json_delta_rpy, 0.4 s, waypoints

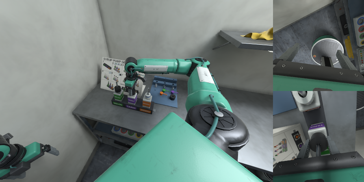R 498 -327 165, 0 0 -100, -50 87 0, 47. L 437 232 119, 0 0 -100, 0 -100 0, 110. Base. Head -40 44. Camera 118 -53 627, 55 -46 -70, -64 -77 0

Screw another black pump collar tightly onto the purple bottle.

{"right": {"position": {"x": -0.3, "y": 0.1, "z": -1.0}, "rotation": {"roll": -0.2, "pitch": -0.2, "yaw": -41.0}, "grip": 0.38}, "left": {"position": {"x": 0.1, "y": -0.1, "z": 0.0}}, "base": {"forward": 0.0, "left": 0.1, "turn_left": 0.0}}
